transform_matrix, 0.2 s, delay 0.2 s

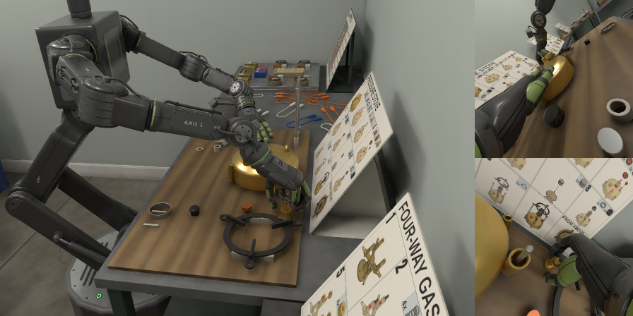R 587 -475 36, -1 0 -100, 98 -20 -1, 42, tips 15 19 124, 24 75 126, 7 76 125, -10 40 66, -22 39 59. L 513 -157 29, 9 -41 -91, -16 89 -42, 30, tips 55 -104 74, 27 -144 96, 4 -153 102, -17 -145 98, -40 -123 85. Base. Camera 492 -1297 601, -2 89 -46, 100 -1 -5
right matrix: 0.199 0.980 -0.006 0.587 0.980 -0.199 0.005 -0.475 0.003 -0.007 -1.000 0.036; gripper: 0.042; thumb: 0.015 0.019 0.124; index: 0.024 0.075 0.126; middle: 0.007 0.076 0.125; ring: -0.010 0.040 0.066; little: -0.022 0.039 0.059
left matrix: -0.983 -0.162 0.089 0.513 -0.185 0.892 -0.412 -0.157 -0.013 -0.421 -0.907 0.029; gripper: 0.030; thumb: 0.055 -0.104 0.074; index: 0.027 -0.144 0.096; middle: 0.004 -0.153 0.102; ring: -0.017 -0.145 0.098; little: -0.040 -0.123 0.085
base: 0.000 0.000 0.000

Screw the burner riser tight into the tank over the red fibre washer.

right matrix: 0.200 0.980 -0.004 0.588 0.980 -0.200 0.004 -0.476 0.003 -0.005 -1.000 0.026; thumb: 0.014 0.018 0.124; middle: 0.007 0.075 0.125; little: -0.021 0.039 0.059
left matrix: -0.983 -0.163 0.084 0.512 -0.183 0.897 -0.402 -0.157 -0.009 -0.410 -0.912 0.027; gripper: 0.028; middle: 0.005 -0.149 0.106
